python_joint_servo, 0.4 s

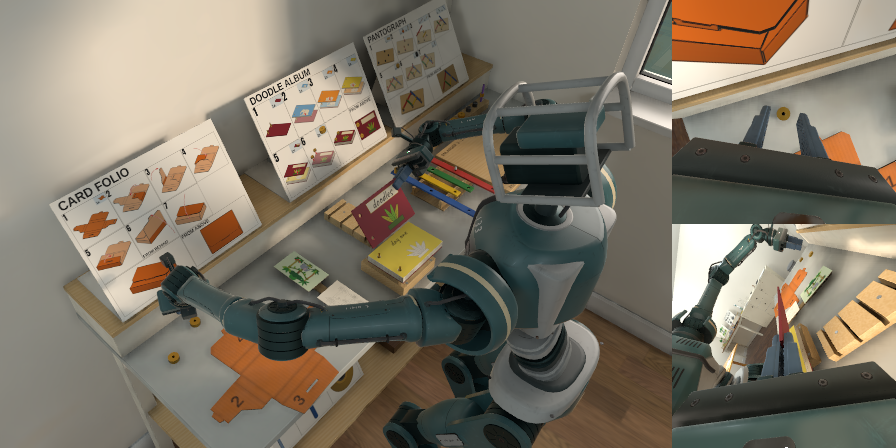R joints 84 54 -106 82 -6 68 -65, 470 -156 151, -15 96 -23, 75 -4 -67, 3. L joints 100 55 -125 61 -54 47 -37, 607 445 77, 40 -22 -89, -48 -87 -1, 38. Torso joints 359. Base. Camera -209 847 1156, 48 -54 -69, -74 -67 1
right.servo_j([1.466, 0.946, -1.855, 1.423, -0.113, 1.181, -1.133])
right.gripper.move(0.003)
left.servo_j([1.752, 0.966, -2.180, 1.067, -0.950, 0.823, -0.652])
left.gripper.move(0.038)
torso.move(0.359)
base.move(0.000, 0.000, 0.000)

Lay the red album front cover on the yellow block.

right.servo_j([1.452, 0.955, -1.922, 1.474, -0.062, 1.209, -0.830])
right.gripper.move(0.000)
left.servo_j([1.751, 0.966, -2.180, 1.066, -0.950, 0.823, -0.653])
